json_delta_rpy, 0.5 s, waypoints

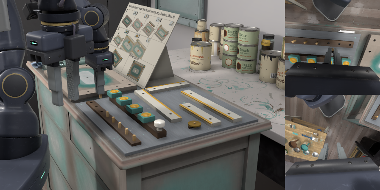R 353 -184 237, -1 0 -100, 50 86 0, 26. L 292 282 83, 1 0 -100, -58 82 -1, 6. Base. Camera 587 -814 480, -14 93 -35, 99 14 -1

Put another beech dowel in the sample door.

{"right": {"position": {"x": -0.2, "y": 0.3, "z": 0.1}}, "left": {"position": {"x": -68.5, "y": 179.1, "z": 5.5}, "rotation": {"roll": 0.3, "pitch": 0.4, "yaw": 0.1}, "grip": 0.00}, "base": {"forward": 0.0, "left": -0.1, "turn_left": 0.0}}
